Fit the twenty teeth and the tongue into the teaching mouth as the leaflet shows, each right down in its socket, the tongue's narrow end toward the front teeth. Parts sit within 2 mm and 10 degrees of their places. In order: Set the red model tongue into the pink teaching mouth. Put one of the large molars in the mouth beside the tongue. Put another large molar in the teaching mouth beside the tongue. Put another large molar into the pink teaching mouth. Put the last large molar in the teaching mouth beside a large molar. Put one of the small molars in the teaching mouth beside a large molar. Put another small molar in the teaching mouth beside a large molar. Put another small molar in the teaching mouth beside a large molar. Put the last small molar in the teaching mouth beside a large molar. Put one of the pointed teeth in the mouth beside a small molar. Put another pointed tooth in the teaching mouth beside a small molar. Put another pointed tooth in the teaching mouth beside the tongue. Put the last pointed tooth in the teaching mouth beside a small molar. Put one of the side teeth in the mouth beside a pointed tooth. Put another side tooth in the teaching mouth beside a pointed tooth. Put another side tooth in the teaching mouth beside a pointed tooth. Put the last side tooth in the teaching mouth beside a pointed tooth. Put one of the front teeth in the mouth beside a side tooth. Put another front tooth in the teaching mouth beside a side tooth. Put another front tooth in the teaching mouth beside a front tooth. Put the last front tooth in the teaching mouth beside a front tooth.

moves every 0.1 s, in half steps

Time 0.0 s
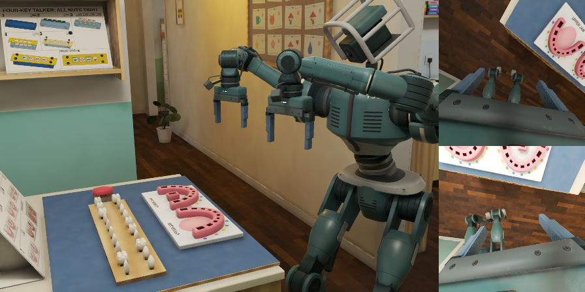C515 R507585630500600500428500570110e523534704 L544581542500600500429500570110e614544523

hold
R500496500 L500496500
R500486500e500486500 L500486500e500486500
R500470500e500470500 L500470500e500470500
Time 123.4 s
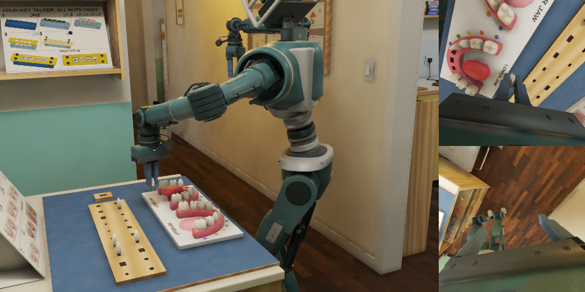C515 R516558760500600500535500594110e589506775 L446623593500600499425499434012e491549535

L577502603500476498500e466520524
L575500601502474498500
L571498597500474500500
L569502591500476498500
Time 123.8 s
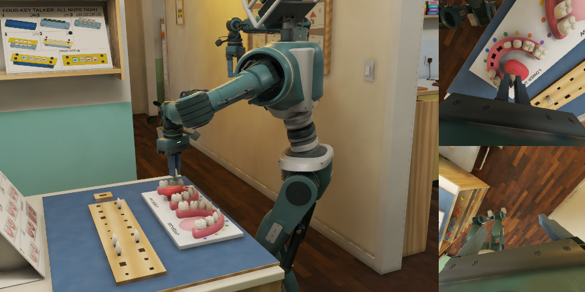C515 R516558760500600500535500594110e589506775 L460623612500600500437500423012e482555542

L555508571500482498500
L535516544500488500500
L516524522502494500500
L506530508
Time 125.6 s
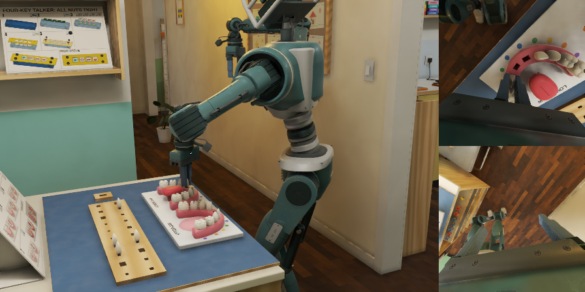C515 R516558760500600500535500594110e589506775 L468637624500600500444500417012e477565551

L500508500
hold
hold
L500500500500500500517
L500494500
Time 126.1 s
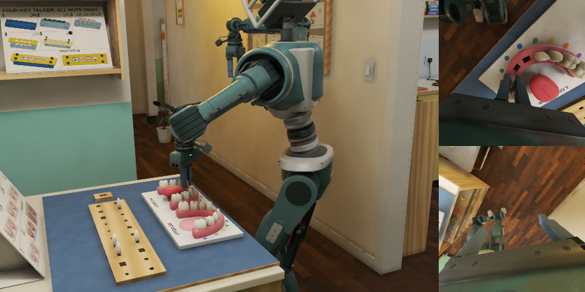C515 R516558760500600500535500594110e589506775 L468638624500600500444500417014e477566551

L500476500
L498458498
L490458494500504500500
L476468488498508500500
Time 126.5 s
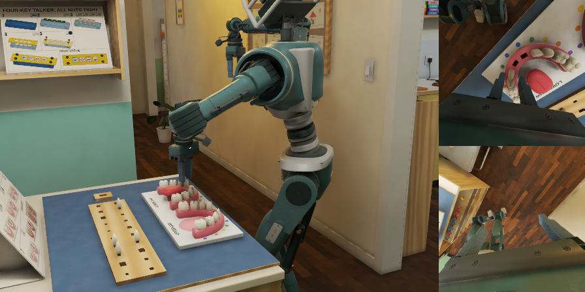C515 R516558760500600500535500594110e589506775 L467631623500600500443500418029e477563550

L448482475500516500500
L419494459500526500500
L401500447500532500500e506470484
L393500443500534500500e502476490
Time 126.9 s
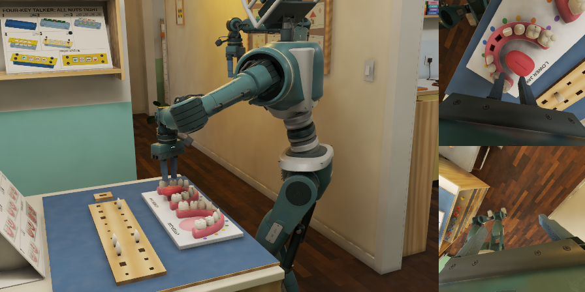C515 R516558760500600500535500594110e589506775 L452629615500600500430500429029e478558547

L389500441500536502500
L389500441500538502500
L391500443500536502500
L399504447500534502500
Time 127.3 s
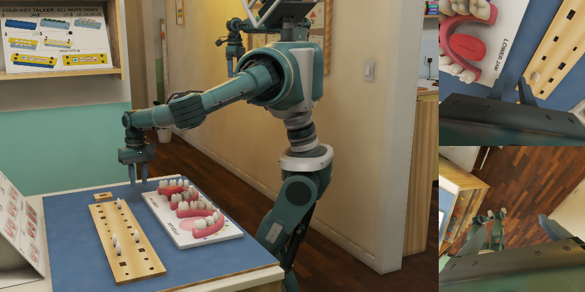C515 R516558760500600500535500594110e589506775 L428629602500600500414500449029e477556548

L421516459500526500500
L448530473500518500500
L474546488500510502500
L490554496
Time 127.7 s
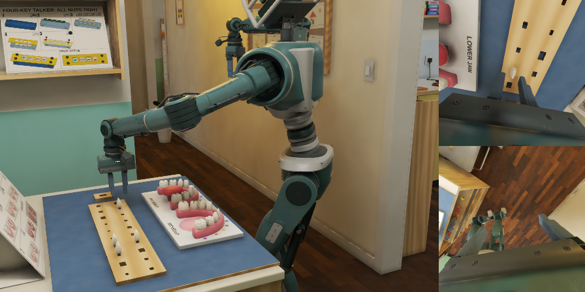C515 R516558760500600500535500594110e589506775 L416635595501600501407501462029e474559552

L498548500
L502536500
L502522500
L500510500
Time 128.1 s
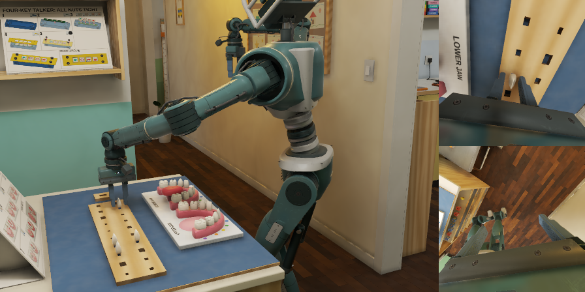C515 R516558760500600500535500594110e589506775 L416642595500600500407500463029e473562554

hold
hold
hold
L500500500500500500480
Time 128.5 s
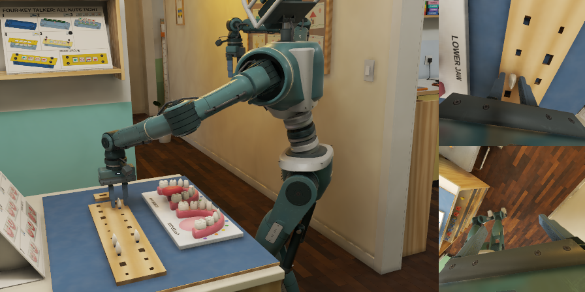C515 R516558760500600500535500594110e589506775 L416643595500600500407500463029e473562554

hold
hold
hold
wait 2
L500496500
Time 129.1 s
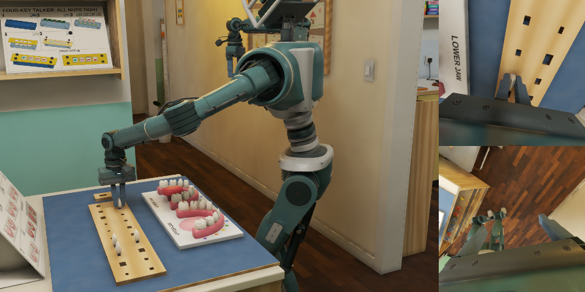C515 R516558760500600500535500594110e589506775 L416643595500600500407500463013e473562554

L500488500
L500468500
L502438500
L510422504
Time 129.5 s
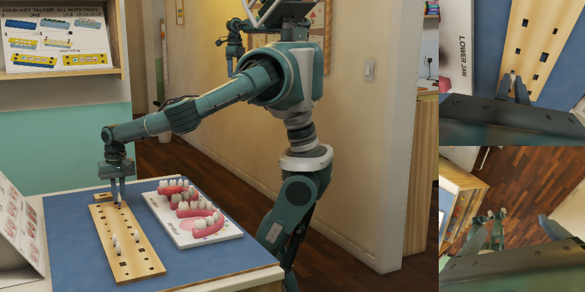C515 R516558760500600500535500594110e589506775 L416636595500600500407500463013e474560552

L526424510500498500500
L554444521498494498500
L586472535498490498500
L609492545500488498500
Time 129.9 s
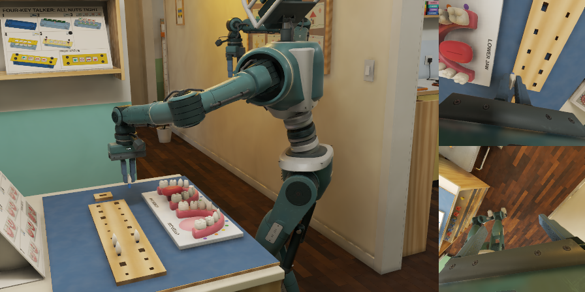C515 R516558760500600500535500594110e589506775 L427624600500600500409499459013e478555546

L619500548500486498500
L623502550500486498500
L625502550500486498500e506496494
L621502548500486498500e500504500
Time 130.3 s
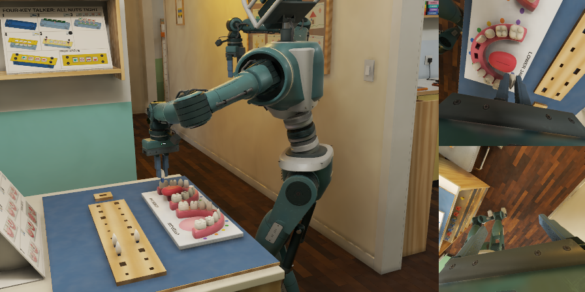C515 R516558760500600500535500594110e589506775 L453623611500600499414499450013e481554543

L609500545502486500500e496514508
L586508535500490498500e492520510
L554518523500494498500e490518514
L528526512
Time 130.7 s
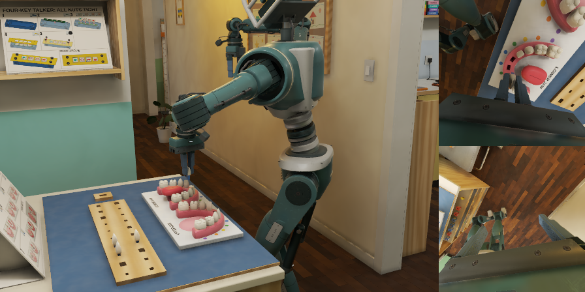C515 R516558760500600500535500594110e589506775 L471625619500600500418500443013e480558545

L510530506
L502526502
L498516500
hold
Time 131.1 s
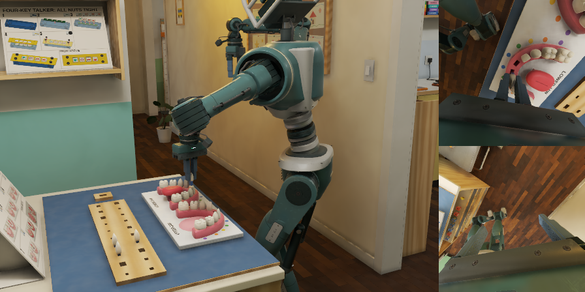C515 R516558760500600500535500594110e589506775 L472630619500600500418500443013e479560546

L500502500
hold
hold
L500506502
L498512502
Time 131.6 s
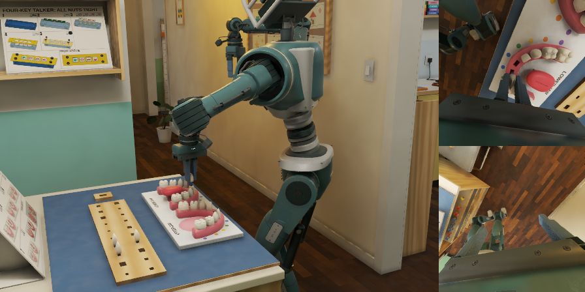C515 R516558760500600500535500594110e589506775 L472631620500600500418500443013e479560547

L498516502500502500500
L500516500
L500520498
L500522500
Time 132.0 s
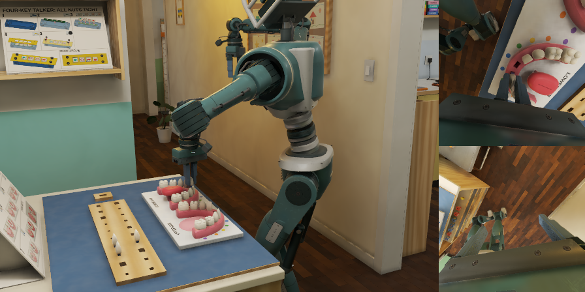C515 R516558760500600500535500594110e589506775 L472634620500600500417500444013e479562547

L498520500
L498514500
L500508500
hold
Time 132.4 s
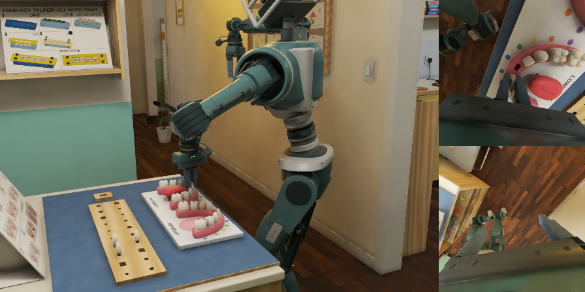C515 R516558760500600500535500594110e589506775 L472638620500600500417500444013e479563548

hold
L500500500500500500516
L498494500
L500474500
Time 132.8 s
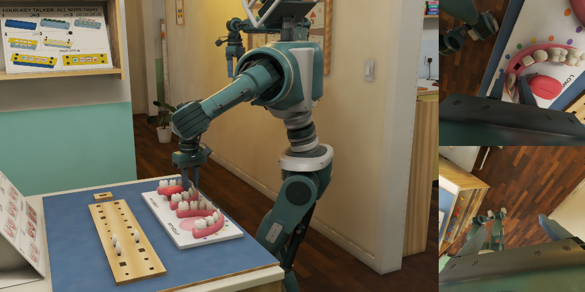C515 R516558760500600500535500594110e589506775 L472637620500600500417500444028e479563548

L500456498
L496454490
L488466476
L471482448500504500500
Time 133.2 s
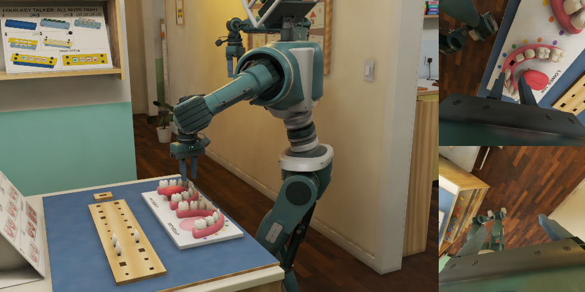C515 R516558760500600500535500594110e589506775 L471629617500600500417500444029e481558544

L459494419500506500500
L449500399500508500500
L443502393500508500500
L441500391500508500500
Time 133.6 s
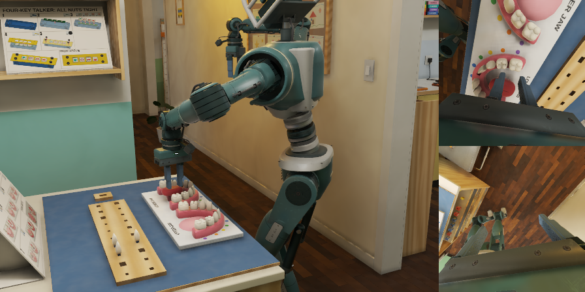C515 R516558760500600500535500594110e589506775 L459628594500600500414500449029e493549534

L441500389500508500500
L442500387500508500500
L442500387500508502500
L441500389500508502500
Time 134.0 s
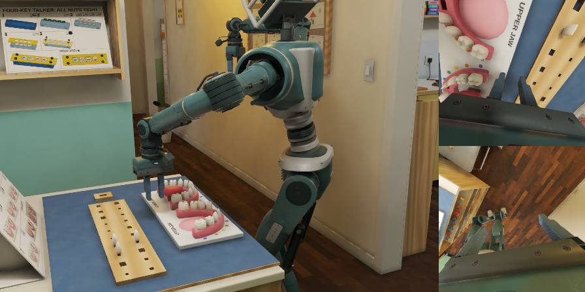C515 R516558760500600500535500594110e589506775 L447628569500600500411500454029e502542529

L441500389500508500500
L441500389500508500500
L443500389498508502500
L443502391498508502500
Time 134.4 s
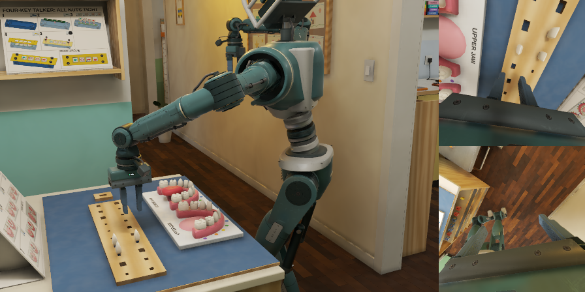C515 R516558760500600500535500594110e589506775 L435628544500600500409500459029e502541529

L447506399498508500500
L459518421500506500500
L471532446
L486544474498502502500
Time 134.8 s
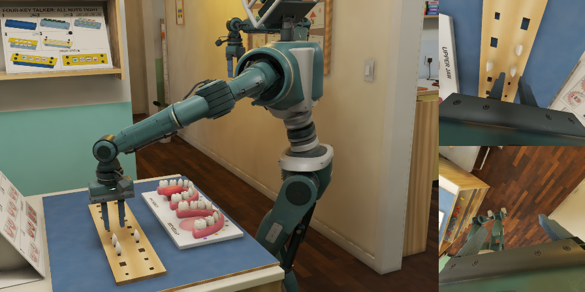C515 R516558760500600500535500594110e589506775 L427633529500600501408501462029e496546532

L494552492
L498548500
L500538500e482508510
L502522500e488500506
